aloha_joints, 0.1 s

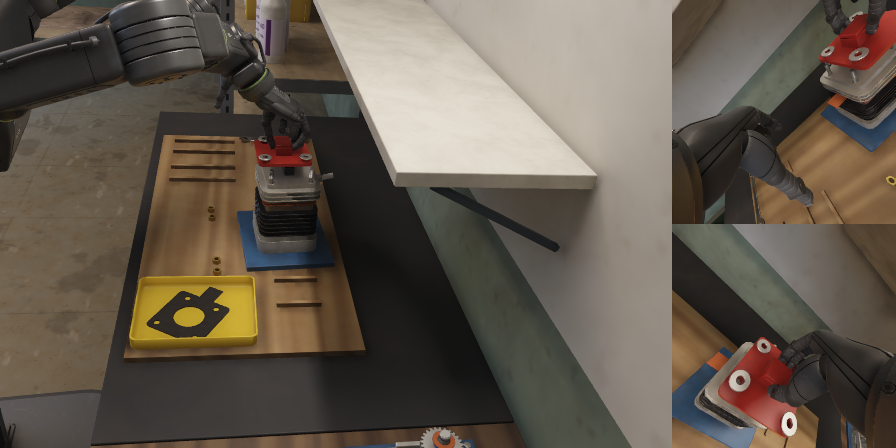R joints 115 18 -116 100 71 -63 91, 560 -12 233, 1 1 -100, 100 -2 1, 24, tips 13 21 104, 20 58 105, 5 58 105, -9 35 47, -18 35 43. L joints 117 56 -120 123 64 -58 69, 505 186 223, 0 0 -100, -99 14 0, 61, tips 12 11 103, 13 -89 104, 5 -37 63, -8 -34 55, -18 -33 50. Torso joints 779. Base. Camera 370 -1063 751, 24 81 -54, 97 -22 10
[2.045, 0.970, -2.086, 2.146, 1.118, -1.016, 1.196, 0.76, 0.012, 0.011, 0.103, 0.013, -0.089, 0.104, 0.005, -0.037, 0.063, -0.008, -0.034, 0.055, -0.018, -0.033, 0.050, 2.003, 0.318, -2.029, 1.746, 1.237, -1.107, 1.580, 0.30, 0.013, 0.021, 0.104, 0.020, 0.058, 0.105, 0.005, 0.058, 0.105, -0.009, 0.035, 0.047, -0.018, 0.035, 0.043, 0.779, 0.000, 0.000, 0.000]

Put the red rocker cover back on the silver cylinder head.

[2.046, 0.971, -2.085, 2.148, 1.119, -1.017, 1.196, 0.76, 0.012, 0.011, 0.103, 0.013, -0.089, 0.104, 0.005, -0.037, 0.063, -0.008, -0.034, 0.055, -0.017, -0.033, 0.049, 1.985, 0.291, -2.042, 1.695, 1.227, -1.079, 1.577, 0.12, 0.015, 0.043, 0.097, 0.018, 0.045, 0.101, 0.005, 0.047, 0.101, -0.009, 0.035, 0.047, -0.018, 0.035, 0.043, 0.778, 0.000, 0.000, 0.000]
